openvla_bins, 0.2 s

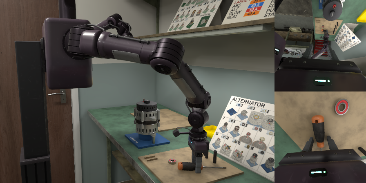R 244 311 959, 0 99 17, -2 -17 99, 48. L -19 -182 1240, 27 84 -47, 92 -7 39, 50. Base. Camera 494, 0 -99 -17

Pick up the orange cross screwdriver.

128 128 128 128 128 128 18 128 128 128 128 128 128 115 128 128 128
